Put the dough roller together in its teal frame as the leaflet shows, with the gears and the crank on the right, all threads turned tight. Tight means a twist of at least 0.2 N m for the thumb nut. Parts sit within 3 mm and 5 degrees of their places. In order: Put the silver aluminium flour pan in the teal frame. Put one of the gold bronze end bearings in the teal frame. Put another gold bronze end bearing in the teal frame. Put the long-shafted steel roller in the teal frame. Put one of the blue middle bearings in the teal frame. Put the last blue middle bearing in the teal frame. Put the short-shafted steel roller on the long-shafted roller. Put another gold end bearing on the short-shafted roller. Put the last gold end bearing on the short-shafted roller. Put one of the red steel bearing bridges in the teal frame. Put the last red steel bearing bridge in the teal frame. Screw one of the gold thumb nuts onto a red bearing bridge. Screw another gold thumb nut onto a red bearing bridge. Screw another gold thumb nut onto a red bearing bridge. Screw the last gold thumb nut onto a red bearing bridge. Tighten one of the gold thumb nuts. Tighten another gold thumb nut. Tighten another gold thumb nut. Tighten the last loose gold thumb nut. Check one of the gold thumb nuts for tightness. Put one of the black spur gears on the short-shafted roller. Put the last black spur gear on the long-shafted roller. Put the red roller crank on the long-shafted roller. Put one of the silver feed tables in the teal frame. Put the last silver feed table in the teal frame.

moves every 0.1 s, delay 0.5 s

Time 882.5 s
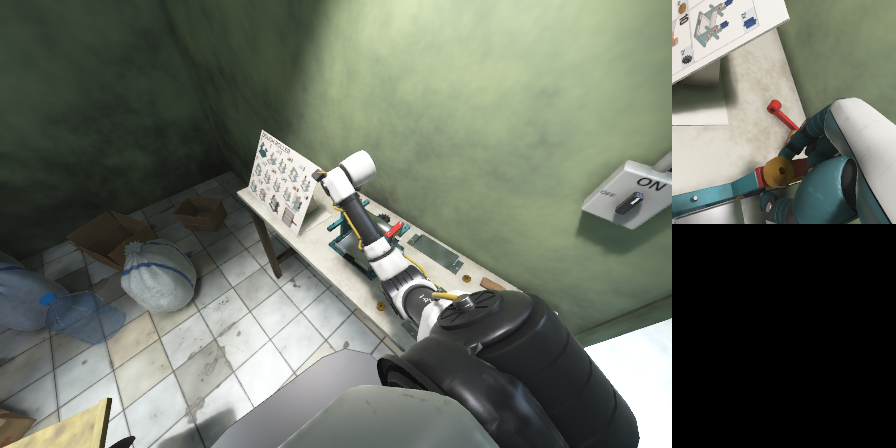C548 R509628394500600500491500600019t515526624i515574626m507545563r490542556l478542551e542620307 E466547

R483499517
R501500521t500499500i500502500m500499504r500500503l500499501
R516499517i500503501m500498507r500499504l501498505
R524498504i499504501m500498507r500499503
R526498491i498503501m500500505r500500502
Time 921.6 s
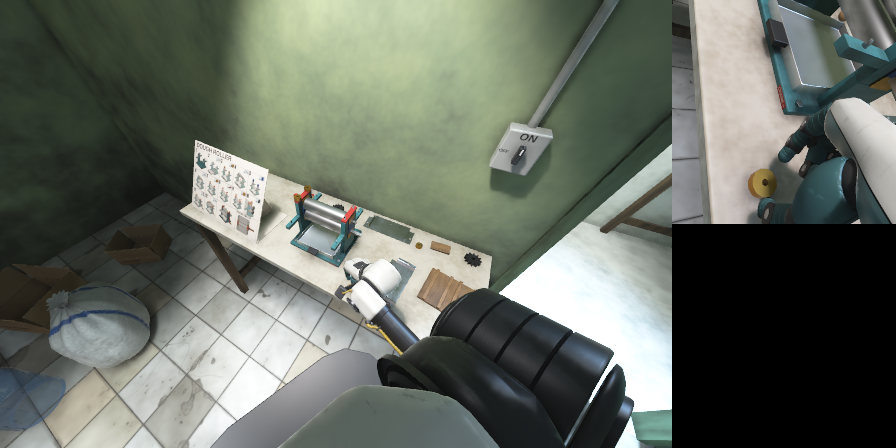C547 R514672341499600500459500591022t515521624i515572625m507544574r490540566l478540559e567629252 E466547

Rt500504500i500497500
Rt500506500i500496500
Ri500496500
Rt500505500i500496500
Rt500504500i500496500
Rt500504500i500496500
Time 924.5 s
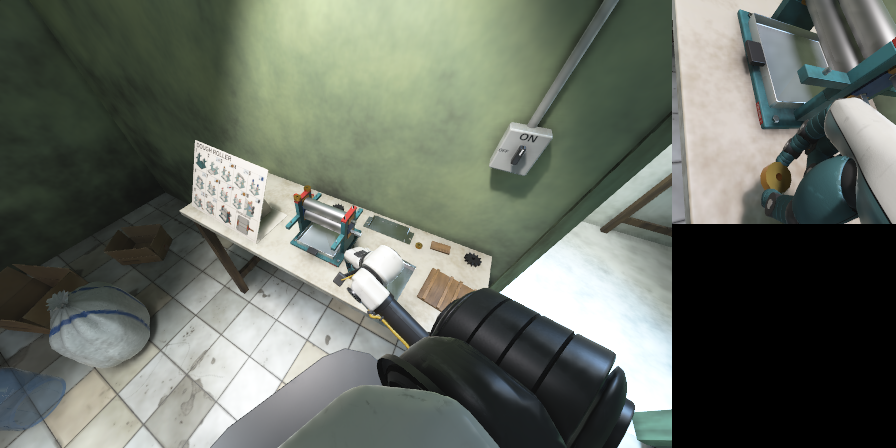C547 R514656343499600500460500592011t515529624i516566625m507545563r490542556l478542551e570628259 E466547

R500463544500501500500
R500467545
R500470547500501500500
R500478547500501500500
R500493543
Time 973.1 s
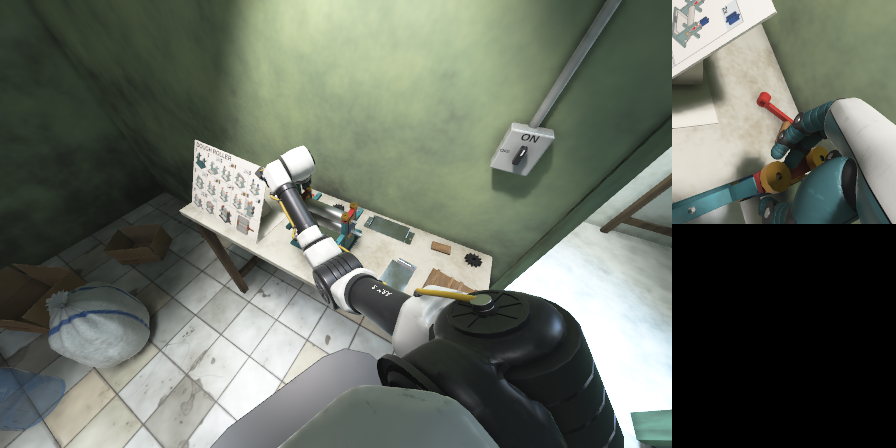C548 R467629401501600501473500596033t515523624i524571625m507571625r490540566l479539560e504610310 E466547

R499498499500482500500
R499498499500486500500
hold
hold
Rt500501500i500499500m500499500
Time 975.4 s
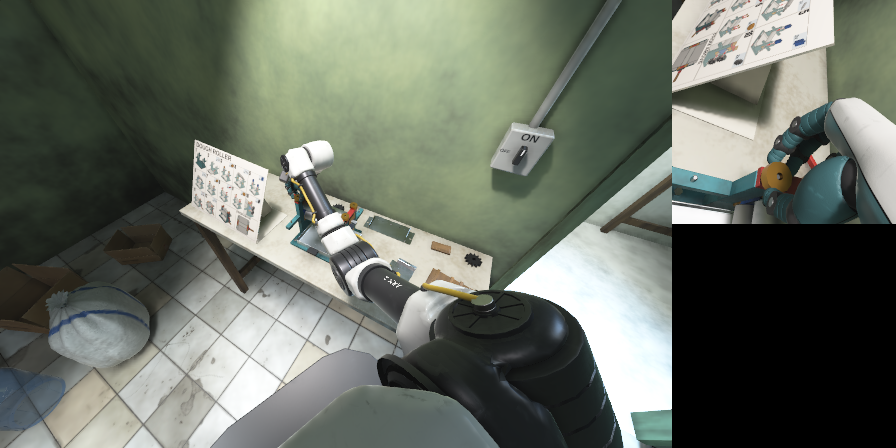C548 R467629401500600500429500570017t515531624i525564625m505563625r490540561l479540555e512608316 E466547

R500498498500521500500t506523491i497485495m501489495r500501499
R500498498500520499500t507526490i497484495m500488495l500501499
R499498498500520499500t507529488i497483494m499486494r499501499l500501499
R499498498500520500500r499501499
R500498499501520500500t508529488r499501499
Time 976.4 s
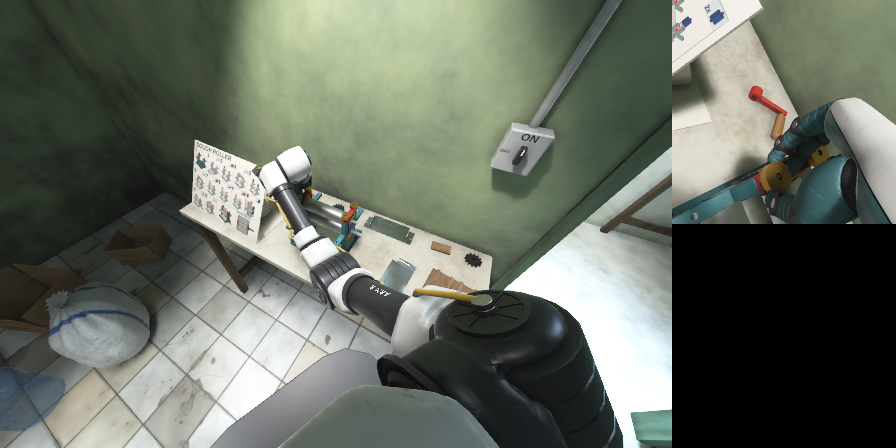C548 R467629401499600500490500599017t512531624i524564625m505562625r490542556l478542551e502609309 E466547

R500498498500509500500
R500498498500507500500
R500498499500507499500t513530488m500486494
R500498499500507499500
R500498498500507500500
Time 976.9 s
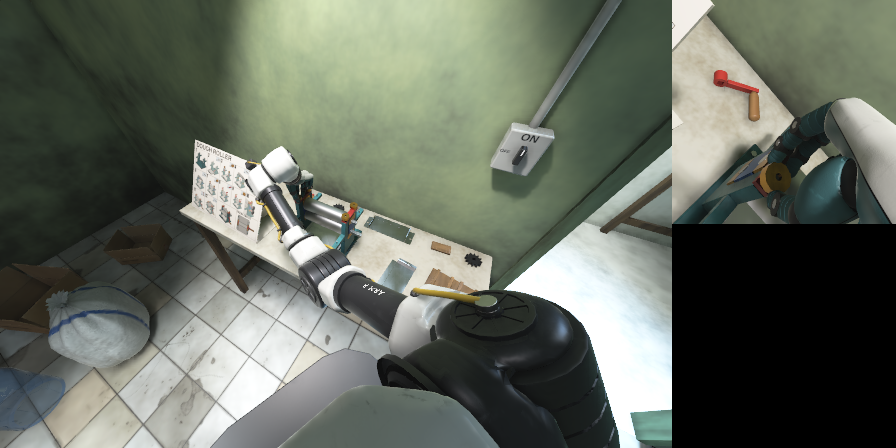C548 R467629402500600500522500597016t510531624i524563625m505561625r490542556l478542551e496606309 E466547

R501498498500507500500
R500498499500508500500
R500498499500508500500
R500498498500498500500
hold
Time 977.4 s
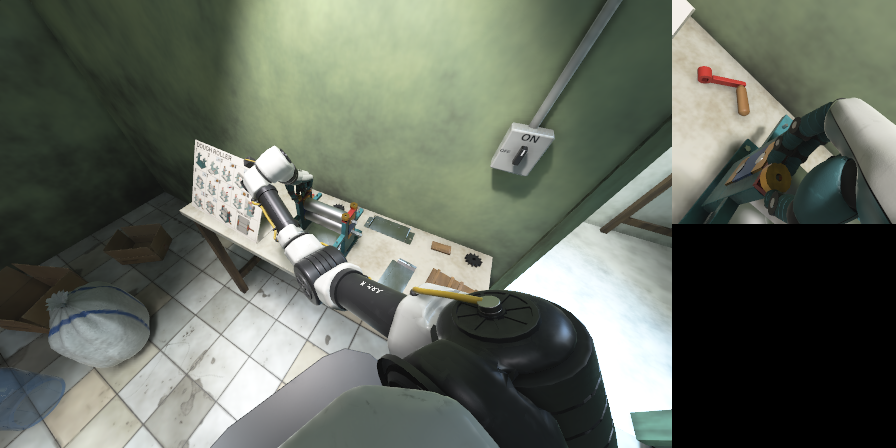C548 R467629402500600500534500594017t513530624i524563625m507562625r490543556l478542551e494603309 E466547

hold
hold
hold
Rt507521493i497489496m499491496
Rt502505499i499497499m500498499
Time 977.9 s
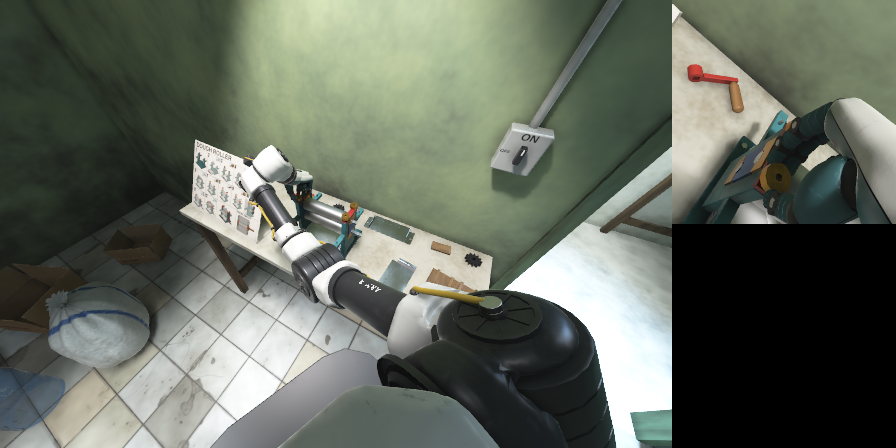C548 R467629401500600500538500592017t514530624i524563625m507562625r490543556l478542551e493602310 E466547

Rt500498500i500501500m500501500
Rt500496500i500503500m500503500
Rt501494500i500506500m500507500r500499501l500500501
Rt501493500i499508500m500509500r500498504l500498504
Rt501496500i500506500m500506500r500499503l500499503
Rt500499500i500502500m500502500r500499506l501498505
Rt500501500i500499500l501500503
Rm500499500r500500504l500500503
Rr500500502l500500502
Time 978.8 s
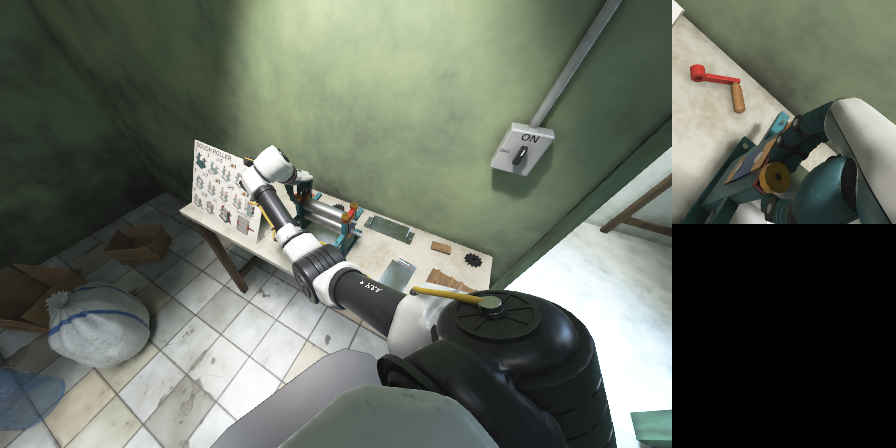C548 R467629401500600500538500592028t514525624i524568625m506568626r490542556l478542551e493603310 E466547

Rr500500502
Rl501500501
Ri500499500m500499500r500500502l501500501
R500488499500497500500r500499501
R500476499500494500500r500499501
R501474501501489500500l500499501
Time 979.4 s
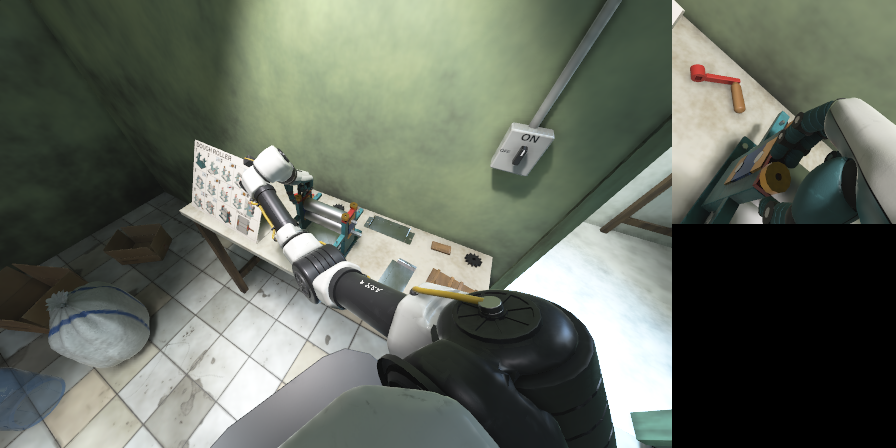C548 R467629401500600500538500592033t515523624i524571625m506571626r490541564l478540558e493602310 E466547

R502484502500484500500
R503492503500481500500
R503495504500481500500
R504496504500481500500
R503496504500481500500
R503497504500481500500
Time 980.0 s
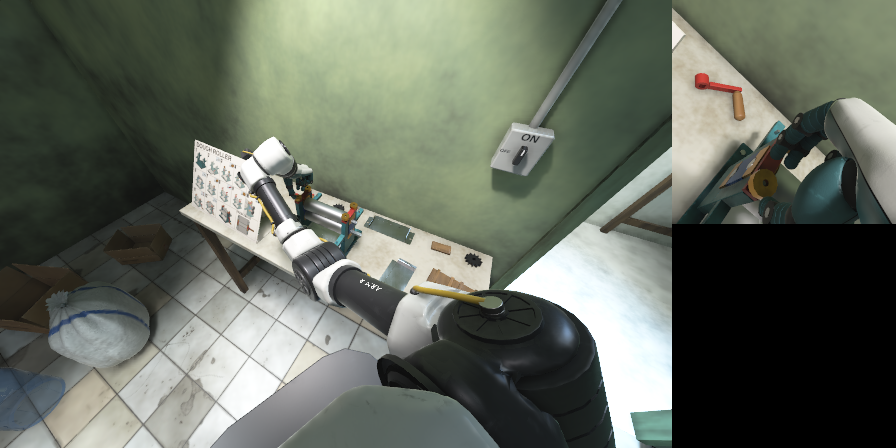C548 R467622402500600500530500595032t515523624i524570625m506570626r490540566l479539559e494602311 E466547

R503498504500481500500
R503498504501481500500
R503498504501481500500
R503498504500481501500
R503498504500481501500
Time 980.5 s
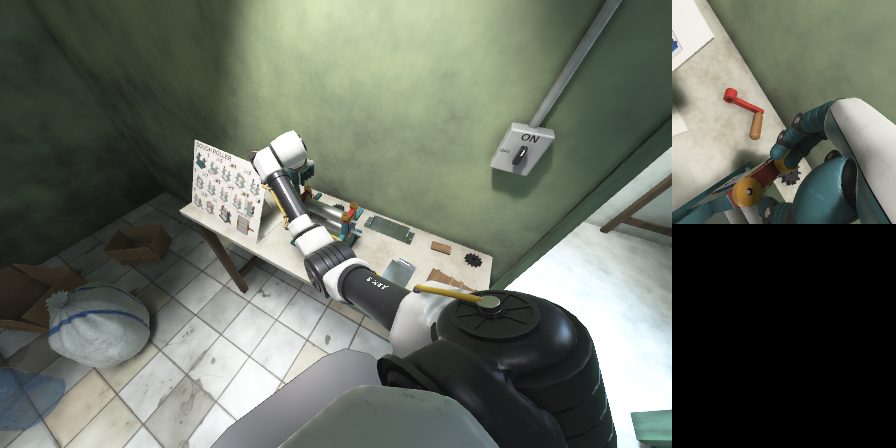C548 R469620405500600500497500600032t515523624i524570625m506570626r490540566l478539560e499604313 E466547

R503498504500481500500
R503499504500482500500
R503499504500482500500
R502499504500481500500
R503499504500481500500
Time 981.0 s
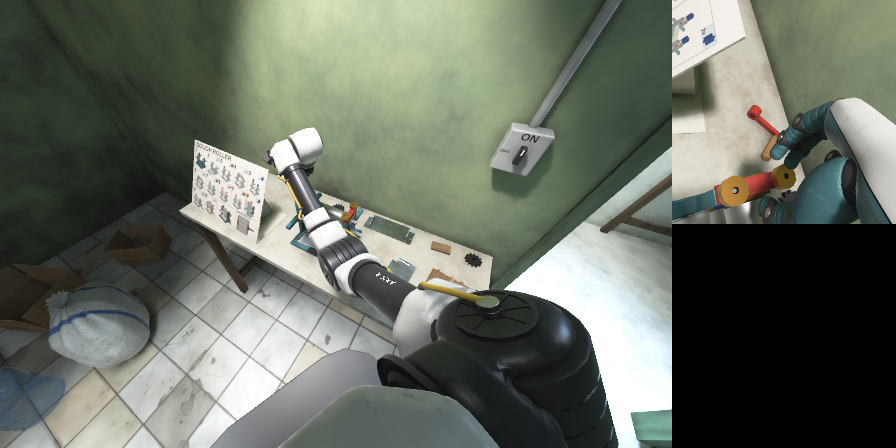C548 R470620407500600500463500593032t515523624i524570625m506570626r490540566l478539560e506604317 E466547

R503499504500481501500
R503500504500481501500
R503501504500481500500
R503501503500481500500
R503502503500481500500
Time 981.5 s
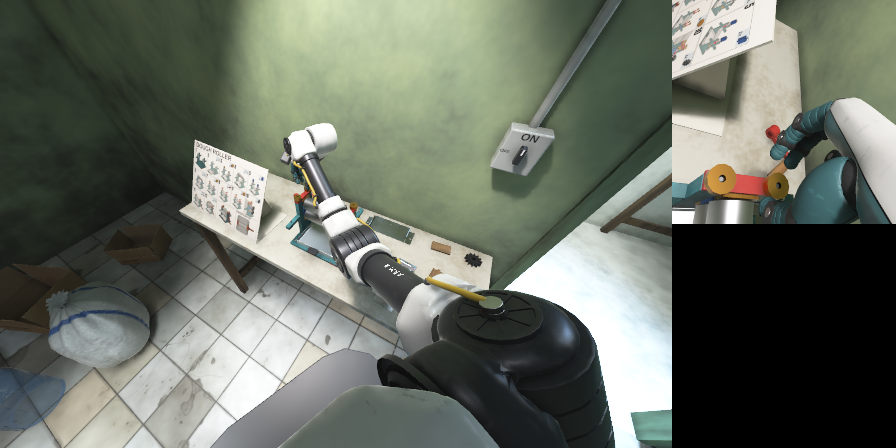C548 R472621410501600500434500575032t515523624i524570625m506570626r490540566l478539560e512600322 E466547

R502505502500483500500
R501508501500487500500
R501511499500492500500
R500513498
R500510498
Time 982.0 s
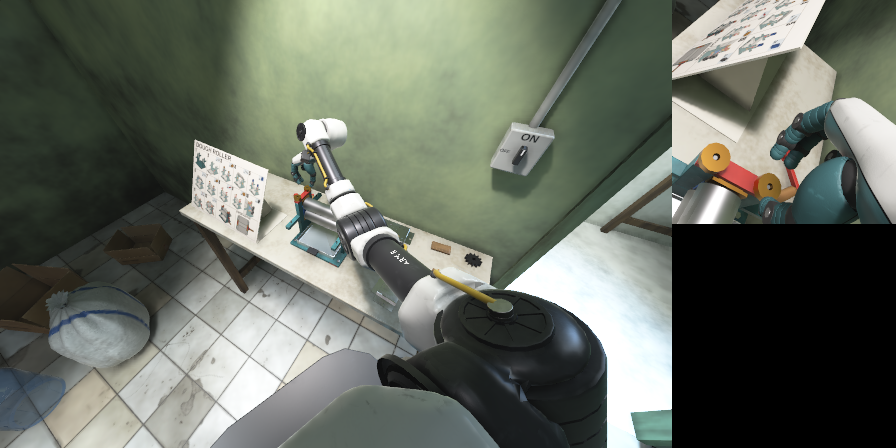C548 R473622413500600500413500549032t515523624i524570625m506570626r490540566l478539560e515592329 E466547

hold
hold
hold
hold
Rt500505500i500495500m500494500
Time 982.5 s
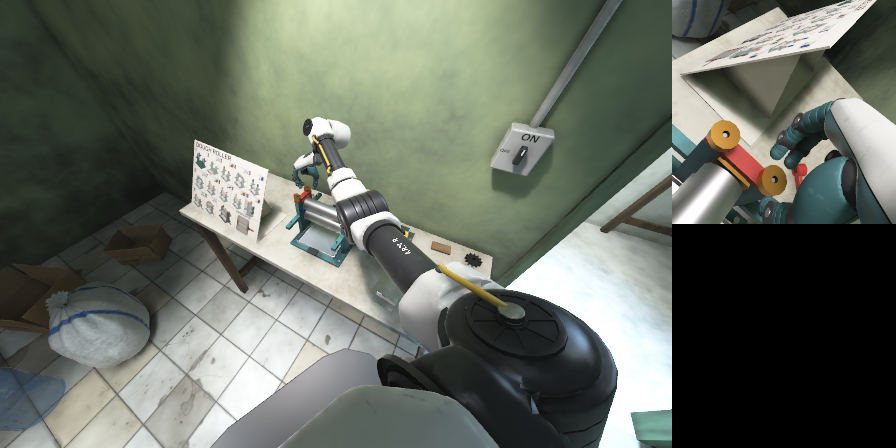C548 R474627414500600500405500530032t515523624i524570625m506570626r490540566l478539560e514584332 E466547

R500499497501499500500
Rt500505500i500494500m500494500
R500498498500501500500t500504500i500494500m500494500
R500497498500508500500t500504500i500494500m500499499
R500498498500516500500t500505499i499497499m500496498
R500498497500520500500t502517495i498493497m499491496r500500498l501501498
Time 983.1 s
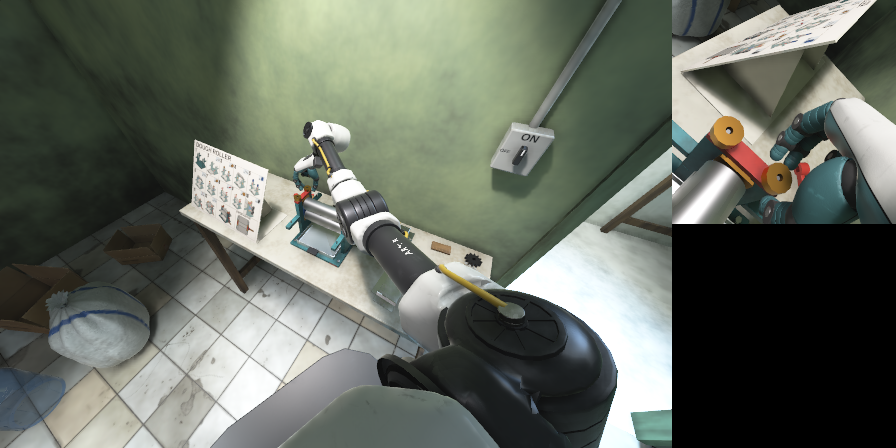C548 R474629414500600500405500531028t515525624i524568626m506567626r490540566l478539560e514584332 E466547

R500498498500521500500t503522492i498490496m499488495r500500497
R500498498501520500500l501501497
R500497498501520500500t503521493i498488496m500487495r500500497
R500497498500520500500r500500497l500500498
R500497498500520500500l500500498
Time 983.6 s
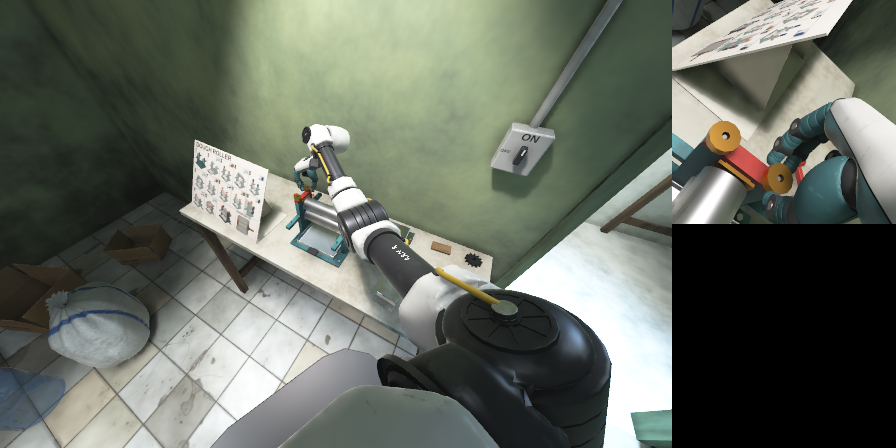C548 R474629414500600500410500544020t514528625i524563626m507564626r490540566l478539560e515589330 E466547

R500497498500520500500r500500497l500500498
R500497498500520500500
R500498498500520500500r500501497l500501498
R500497498501521500500t503522493i498487496l500501498
R500497498501520499500t503520493i498488496m499488495r500501498l500501498
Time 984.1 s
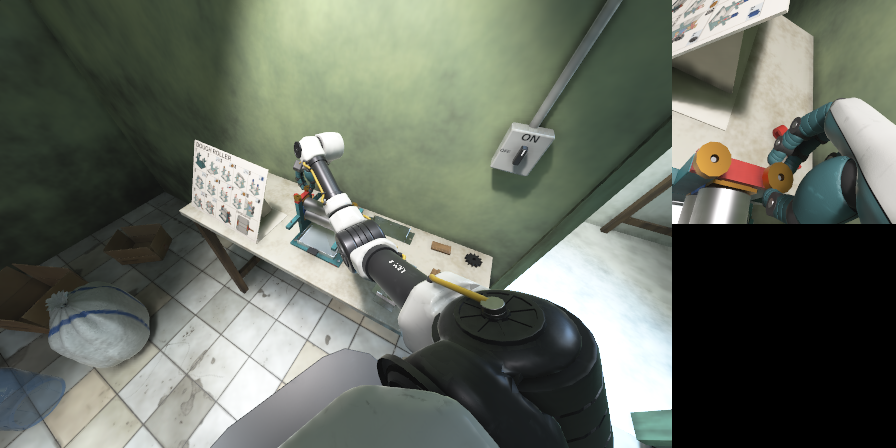C548 R474629414500600500431500573018t515530624i524563625m506564626r490540562l479540556e515599324 E466547

R500497498500520499500r500501498l500501498
R500497498500520500500
R500498498500521500500
R500497498500520500500r500501499
R500497498500519500500
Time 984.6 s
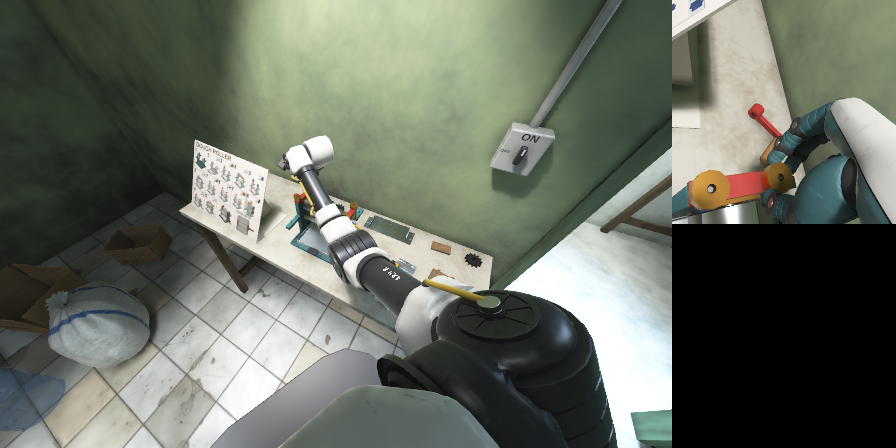C548 R474629414499600501462499593018t515530624i525563625m507563626r490541558l478541553e511603320 E466547

R500497498500512500500t502522493i497487496m500488495r499502499
Rt502521493i497488496
hold
Rt502522492i498487496
Rt502525491i498486495m499486494
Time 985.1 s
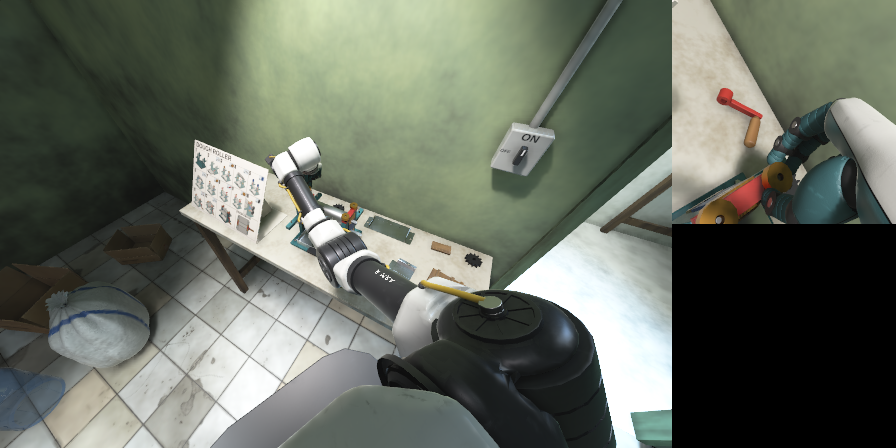C548 R474629414499600500497500600018t516530624i525563625m506563625r490542556l478542551e505602317 E466547

Rt501513496i499493498m500493497
Rt500499500i499500500m500499500
Rt500498500i499503500m500502500
Rt500496500i499504500m500504500
Rt500494500i500507500m500507500r500499502l500499501
Ri500507499m500507499r501496504l501497503
Rt500497500i500504499m500504499r500499505l500499504
Ri500501500m500501500r500499503l501499503
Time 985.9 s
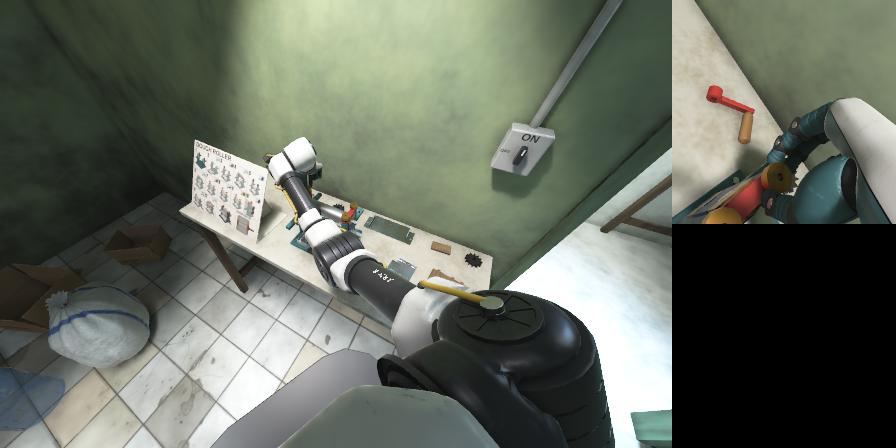C548 R474629414499600500504500600021t516529624i524564626m507564626r489543556l478542551e503601317 E466547

R499499499500496499500i500499500m500499500r500500506l500501504
R500498499500489499500l501499504
R500498498500483500500r500500505l501499504
R500498498500480501500r500500502
R500498498501480500500
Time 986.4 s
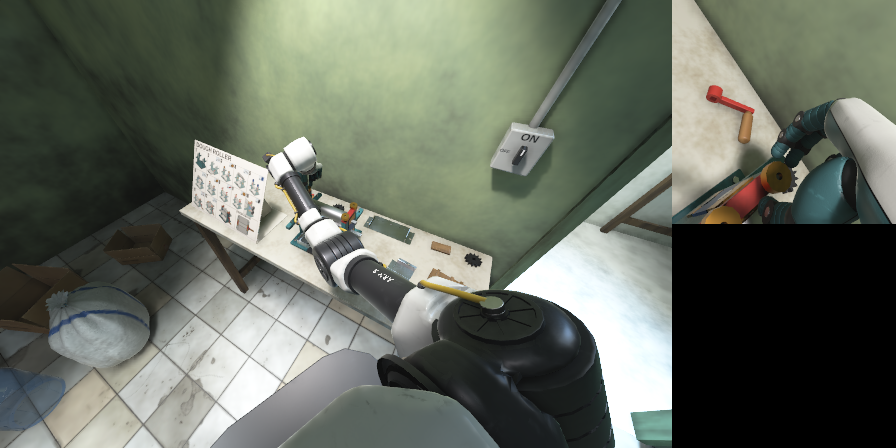C548 R474629414500600500504500600034t515523624i524572625m507572625r490541560l478540554e503601318 E466547

R500497499501480500500
R499498498500480500500
R500498499500480500500
R500498498500481500500
R500498498500481500500
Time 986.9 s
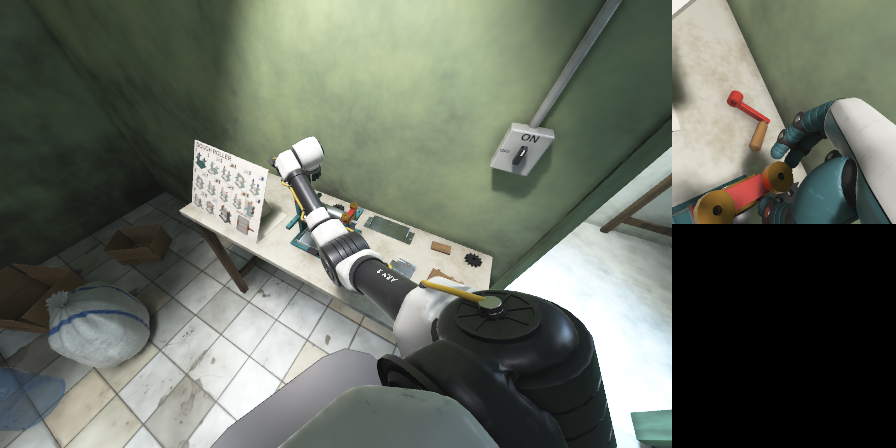C548 R474629414500600500480500598033t515523624i524571625m507571625r490540566l479539559e506602318 E466547

R500498498500480501500
R500498499500480501500
R500498499500481500500
R499498498500481500500
R500497498500480500500
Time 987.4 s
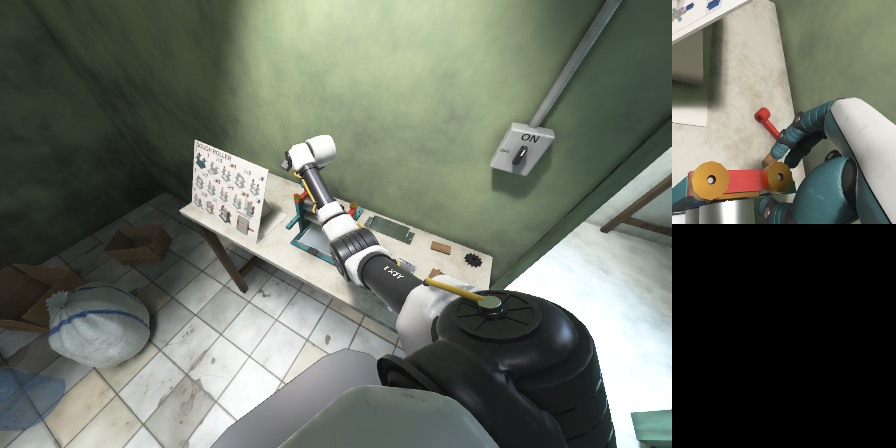C548 R474629414501600501447500585033t515523624i524571625m507571625r490540566l479539559e512602321 E466547

R500498498500480500500
R500497499500485500500
R500498498500493500500
R500498498500498500500
hold
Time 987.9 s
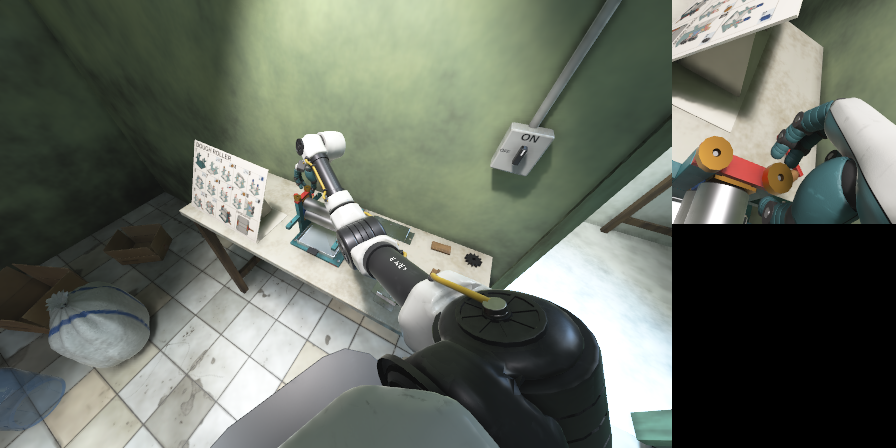C548 R474629414500600501421500561033t515523624i524571625m507571625r490540566l479539559e515597325 E466547

hold
Rt500504500i500496500m500495500
hold
Rt500504500i500496500m500495500
Rt499504500i500496500m500495500
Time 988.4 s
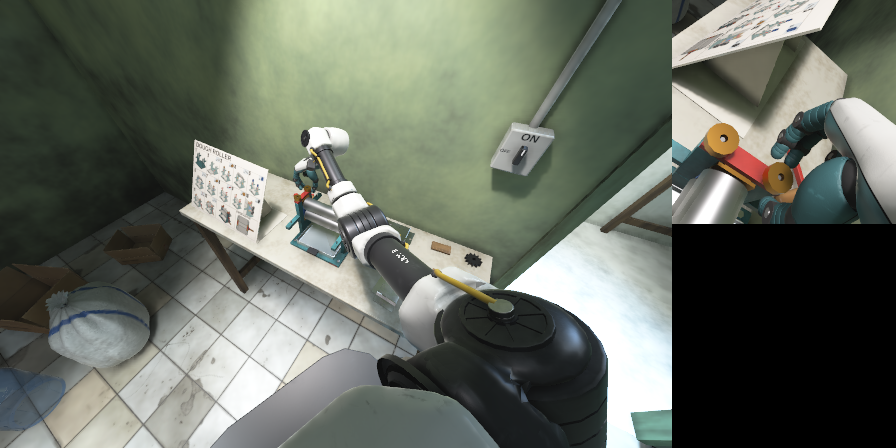C548 R474629414500600500411500546033t515523624i524571625m507571625r490540566l479539559e516592329 E466547

Ri500496500m500495500
Rt500503500i500496500m499500500
R500498497t500499500i500501500m500499499
Rt501511497i499496499m500494497r500500499l500500499
Rt502520494i498491498m500488496r500500497l500500497
Rt502521493i498490497m499488496l501500497
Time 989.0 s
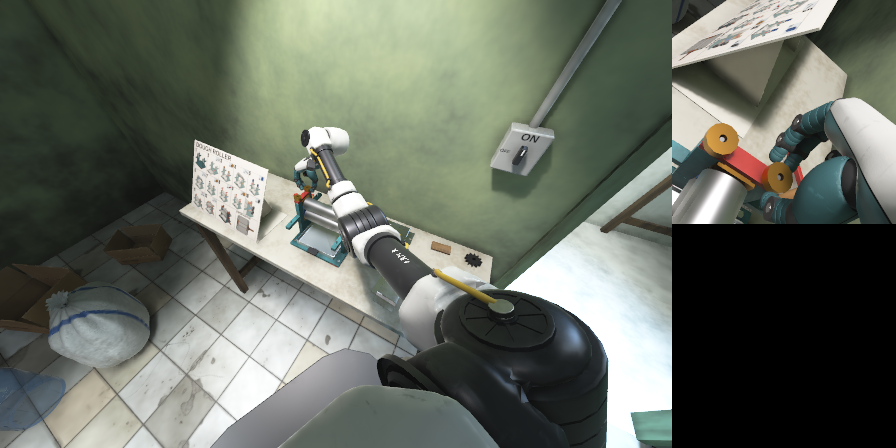C548 R474629414500600500411500546024t515527624i524566625m507566625r490540566l479539559e516592329 E466547

Ri498490497m499488496r500500497
R500498498r500500497l501501497
R500498498500501500500i499490497
R500498498500508500500r500500497
R500498498500515500500m500488495r500500497l500500498
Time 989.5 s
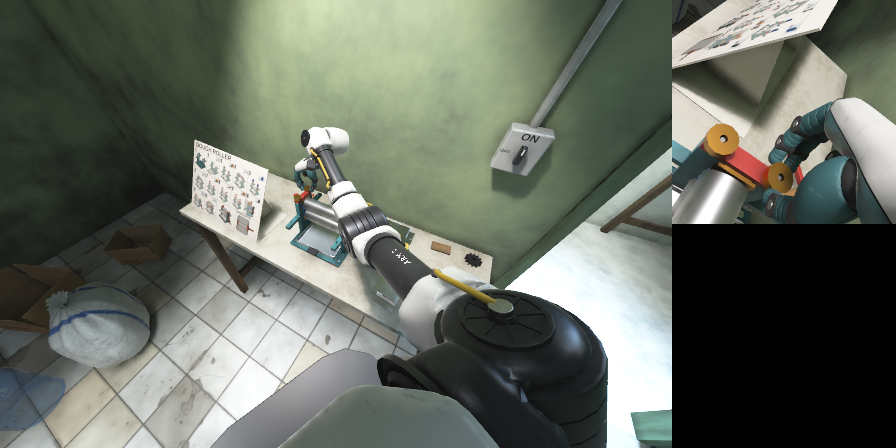C548 R474629414500600500411500546019t515530624i524564625m507565625r490540565l479539558e516592328 E466547

R500498498500519500500
R500498498500520500500
R500498498500520500500r500501498l500501499
R500498498500520500500
R500498498500520500500
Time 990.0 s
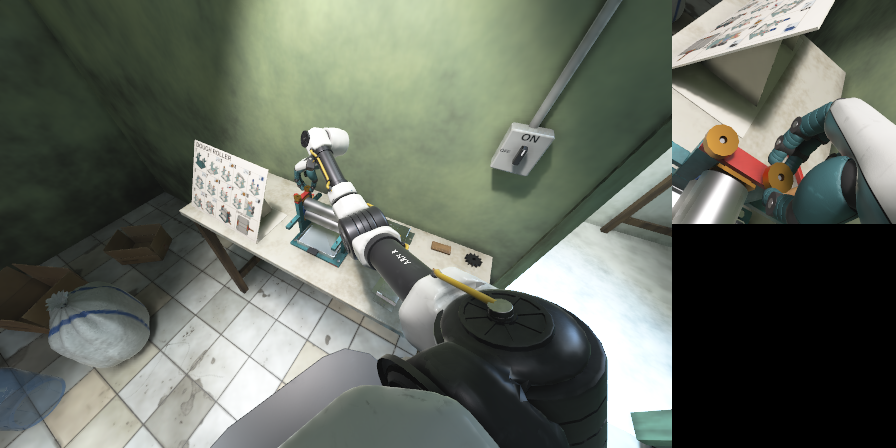C548 R474629414500600500413500550018t515530624i524563625m506564625r490540560l479540554e516593328 E466547

R500498498501520499500i498491497r499501499l500501499
R500498498500520499500t503521493i498490497m499487495
R501498498500520500500t504524491i498489496m499486494r499501499l500501499
R501498499500519500500t505527490i498487496m499484493r500502499
R501498499500518500500t506528489i497487495m500483492
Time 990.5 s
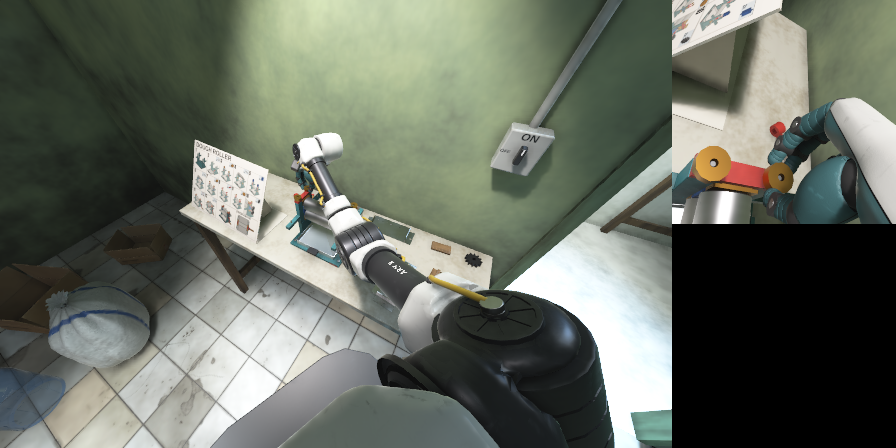C548 R474629414499600500435500576018t514530624i524563625m506564625r490541557l479540552e514600323 E466547

R501498498500515499500i497487495
R501498498500510499500t507528489
R501498498500507499500
R501498498500507500500
R501498498500507500500
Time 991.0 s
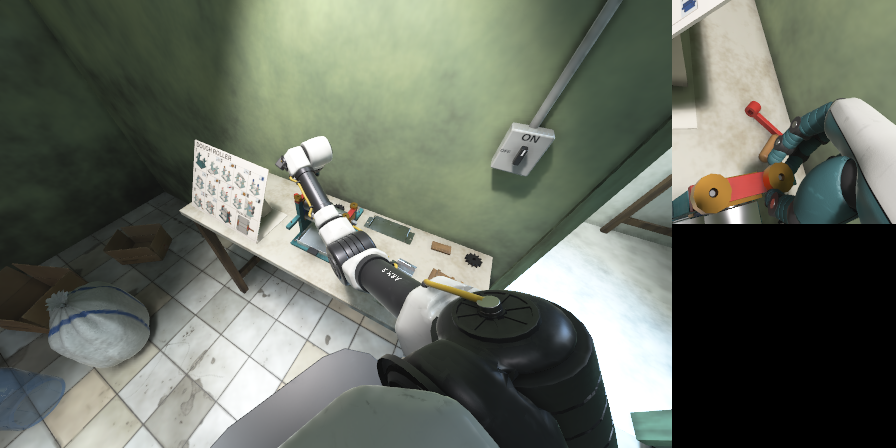C548 R474629414499600500466500594018t513531624i525563625m506564625r490542556l478542551e510603319 E466547

R501498498500507500500t509528488
R501498498500507499500
R501498498500507499500
R501497498500507500500
R501497498500507500500
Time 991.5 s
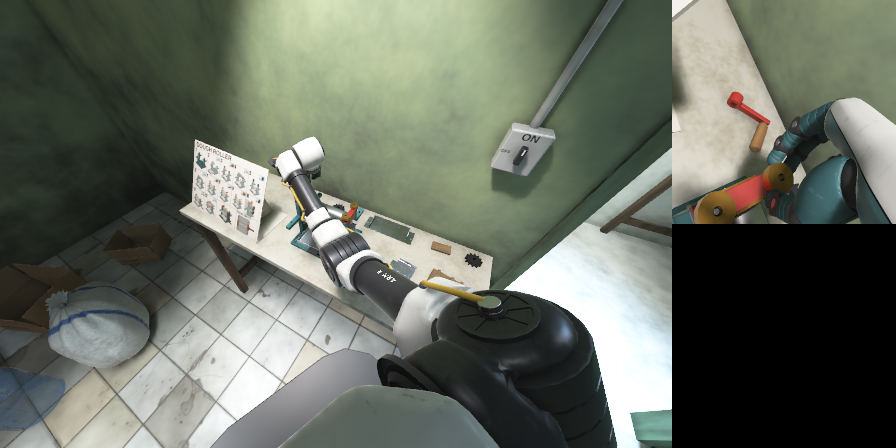C548 R474629414500600500484500599017t512531624i524562625m507564625r490543556l478542551e507603318 E466547

R501498498500507500500t510528489m498482492
R500498498500500500500
hold
hold
hold
